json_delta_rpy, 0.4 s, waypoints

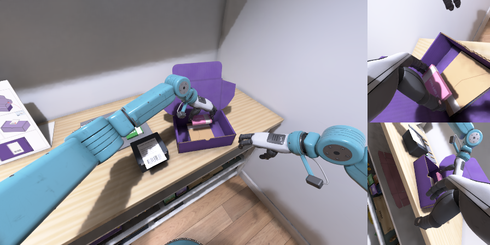R 431 -246 903, 27 0 -96, 52 84 14, 60, tips 15 9 125, 21 84 126, 4 84 126. L 610 -79 893, 21 3 -98, -18 98 -1, 87, tips 14 4 125, 21 -99 126, 4 -97 125. Base. Head 0 46. Camera 164 0 1325, 70 0 -72, 0 -100 0

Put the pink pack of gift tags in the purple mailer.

{"right": {"position": {"x": 0.2, "y": 0.3, "z": 0.4}, "grip": 0.62, "thumb": {"thumb_x": 0.1, "thumb_y": -0.1, "thumb_z": 0.0}, "index": {"index_x": -0.1, "index_y": -0.4, "index_z": 0.0}, "middle": {"middle_x": 0.0, "middle_y": 0.2, "middle_z": 0.0}}, "left": {"position": {"x": -0.6, "y": -0.1, "z": -56.0}, "rotation": {"roll": -0.1, "pitch": 0.0, "yaw": -0.1}, "grip": 0.76, "thumb": {"thumb_x": 1.0, "thumb_y": -5.0, "thumb_z": 0.0}, "index": {"index_x": 0.0, "index_y": 1.0, "index_z": 0.0}, "middle": {"middle_x": 0.1, "middle_y": 3.0, "middle_z": 0.1}}}
